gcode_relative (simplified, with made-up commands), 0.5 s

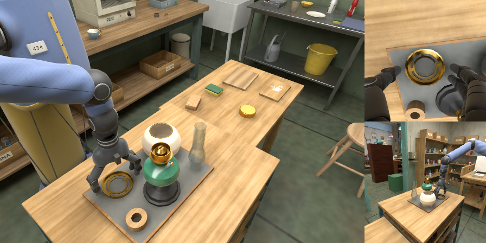R 665 -231 51, 0 0 -100, 33 94 0, 116, tips 0 -70 176, 15 69 178, -15 68 178. Camera 1088 -573 746, -36 67 -65, 87 50 4

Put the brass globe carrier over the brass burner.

G91 G1 X-0.4 Y-0.6 Z-12.7 A0.0 B0.0 C0.0 S106.7
M100 (thumb) 0.0 2.6 0.0
M100 (index) 0.0 -4.2 0.4
M100 (middle) 0.0 -3.9 0.4
